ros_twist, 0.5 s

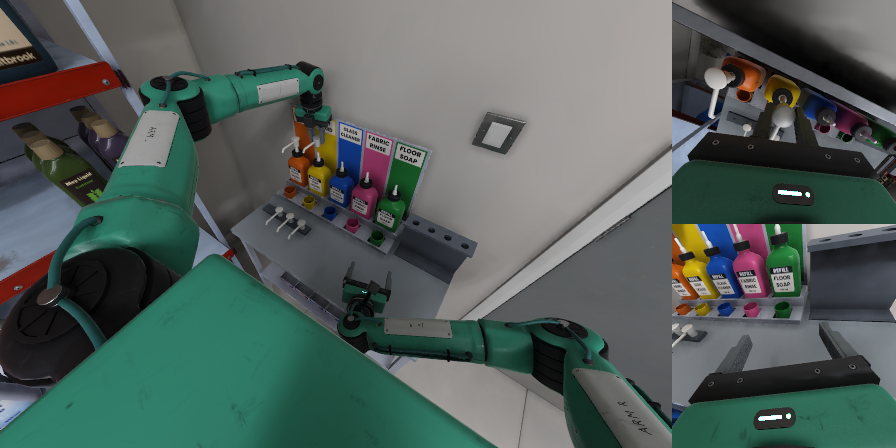R 463 145 107, 92 25 -29, 26 -96 0, 100. L 739 529 284, 15 3 -99, 20 -98 0, 30. Base. Camera 121 45 732, 54 35 -76, 55 -84 0

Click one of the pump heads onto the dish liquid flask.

right_twist: {linear: {x: 0.000, y: 0.000, z: 0.000}, angular: {x: 0.00, y: 0.00, z: 0.00}}
right_gripper: {position: 0.100}
left_twist: {linear: {x: -0.003, y: -0.003, z: -0.034}, angular: {x: -0.03, y: 0.02, z: 0.04}}
left_gripper: {position: 0.021}
cmd_vel: {linear: {x: 0.000, y: 0.000}, angular: {z: 0.000}}
